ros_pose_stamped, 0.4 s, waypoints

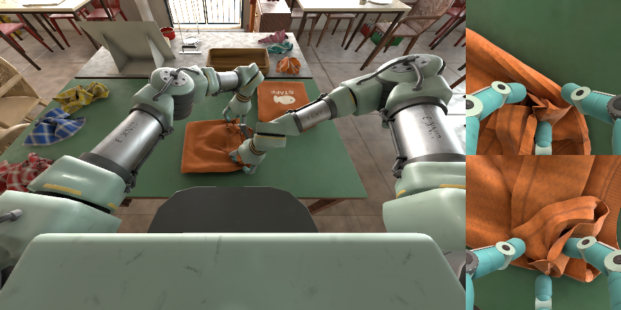R 400 -40 846, 19 26 -95, -8 -96 -28, 41, tips 0 -29 147, 25 14 147, -25 14 147. L 623 -11 850, 15 20 -97, 88 -48 4, 42, tips 0 28 147, 25 -14 147, -26 -15 147. Base. Head 0 58. Camera 96 -2 1387, 53 0 -85, 0 -100 0
right_pose: {position: {x: 0.4005, y: -0.0398, z: 0.8463}, orientation: {x: -0.985, y: 0.053, z: -0.092, w: 0.136}}
right_gripper: {position: 0.0414}
right_thumb: {thumb_x: 0.0000, thumb_y: -0.0290, thumb_z: 0.1468}
right_index: {index_x: 0.0247, index_y: 0.0145, index_z: 0.1471}
right_middle: {middle_x: -0.0246, middle_y: 0.0143, middle_z: 0.1467}
left_pose: {position: {x: 0.6231, y: -0.0112, z: 0.8499}, orientation: {x: -0.852, y: -0.509, z: -0.116, w: 0.047}}
left_gripper: {position: 0.0420}
left_thumb: {thumb_x: 0.0000, thumb_y: 0.0285, thumb_z: 0.1471}
left_index: {index_x: 0.0245, index_y: -0.0139, index_z: 0.1469}
left_middle: {middle_x: -0.0263, middle_y: -0.0151, middle_z: 0.1466}
base: {forward: 0.0000, left: 0.0000, turn_left: 0.000}
head: {pan: -0.001, tilt: 1.012}

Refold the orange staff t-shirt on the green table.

right_pose: {position: {x: 0.4045, y: -0.0318, z: 0.8463}, orientation: {x: -0.993, y: 0.053, z: -0.076, w: 0.077}}
right_gripper: {position: 0.0581}
right_thumb: {thumb_x: 0.0000, thumb_y: -0.0367, thumb_z: 0.1468}
right_index: {index_x: 0.0322, index_y: 0.0187, index_z: 0.1471}
right_middle: {middle_x: -0.0323, middle_y: 0.0187, middle_z: 0.1467}
left_pose: {position: {x: 0.6191, y: -0.0052, z: 0.8479}, orientation: {x: -0.855, y: -0.513, z: -0.075, w: 0.020}}
left_gripper: {position: 0.0577}
left_thumb: {thumb_x: 0.0000, thumb_y: 0.0372, thumb_z: 0.1471}
left_index: {index_x: 0.0320, index_y: -0.0182, index_z: 0.1469}
left_middle: {middle_x: -0.0317, middle_y: -0.0183, middle_z: 0.1466}
base: {forward: 0.0000, left: 0.0003, turn_left: 0.000}
head: {pan: -0.003, tilt: 1.010}
